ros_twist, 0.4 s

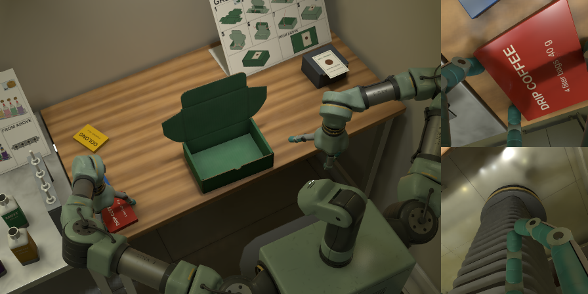R 368 -220 950, 0 0 -100, -87 -50 0, 74, tips 0 -117 122, 8 4 147, -8 4 147. L 570 400 815, 0 0 -100, 8 -100 0, 101, tips 0 87 145, 39 -22 147, -39 -22 147. Base. Camera -363 394 2262, 56 -22 -80, -42 -90 -4

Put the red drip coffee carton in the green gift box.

right_twist: {linear: {x: 0.000, y: 0.000, z: 0.000}, angular: {x: 0.00, y: 0.00, z: 0.00}}
right_gripper: {position: 0.073}
right_thumb: {thumb_x: 0.000, thumb_y: 0.000, thumb_z: 0.000}
right_index: {index_x: 0.000, index_y: 0.000, index_z: 0.000}
right_middle: {middle_x: 0.000, middle_y: 0.000, middle_z: 0.000}
left_twist: {linear: {x: 0.000, y: 0.000, z: 0.000}, angular: {x: 0.00, y: 0.00, z: 0.00}}
left_gripper: {position: 0.096}
left_thumb: {thumb_x: 0.000, thumb_y: -0.021, thumb_z: 0.003}
left_index: {index_x: 0.000, index_y: 0.000, index_z: 0.000}
left_middle: {middle_x: 0.000, middle_y: 0.000, middle_z: 0.000}
cmd_vel: {linear: {x: 0.000, y: 0.000}, angular: {z: 0.000}}
